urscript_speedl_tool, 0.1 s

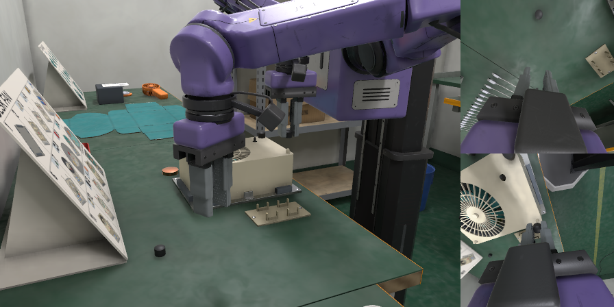R 120 226 809, 0 100 1, 98 0 20, 16. L -28 246 510, 0 100 0, 61 0 80, 29. Base. Camera 1163, 0 32 95, 100 1 0

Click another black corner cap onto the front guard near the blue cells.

speedl(in_tool([-0.002, -0.001, 0.009, 0.00, 0.00, 0.00]), a=5) # right
rq_move(255) # right
speedl(in_tool([0.000, 0.000, 0.000, 0.00, 0.00, 0.00]), a=5) # left
rq_move(175) # left
set_base([0.000, 0.000, 0.00])
